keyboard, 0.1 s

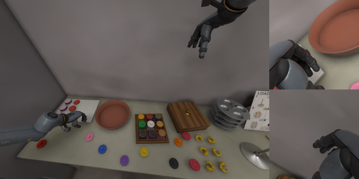R 259 147 412, 0 100 0, 14 0 99, 96, tips 17 -13 122, 29 106 123, 6 107 125, -18 107 121. L -361 614 335, 1 100 0, -29 1 -96, 28, tips 17 -24 123, 26 -69 125, 6 -69 125, -13 -40 66. Base. Camera 725, 0 67 74, 100 0 0

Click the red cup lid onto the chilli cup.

L> a13 s3 q1
